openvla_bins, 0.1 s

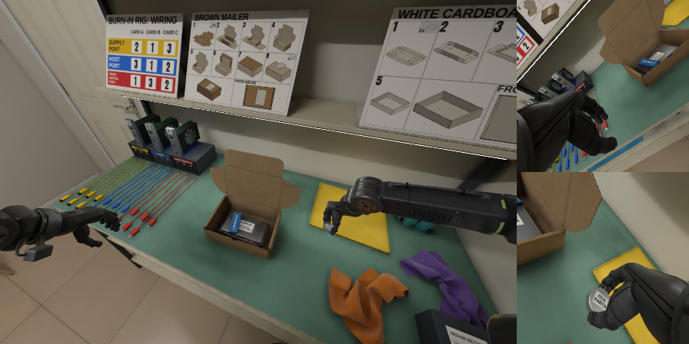R 238 182 574, -12 93 36, 2 -36 93, 37, tips 12 14 104, 18 63 105, 4 64 105, -11 58 102, -23 60 92. L -388 161 440, 0 76 65, -29 62 -73, 31, tips 12 -18 104, 18 -61 105, 4 -61 106, -11 -61 102, -23 -62 91. Base. Head -8 40. Camera 630, 0 -76 -65

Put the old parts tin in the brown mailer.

111 127 127 129 128 127 70 128 128 128 128 128 128 128 128 128 128 128 128 128 128 128 128 128 128 128 128 128 97 128 128 128 128 128 128 128 128 128 128 128 128 128 128 128 128 128 128 128 128
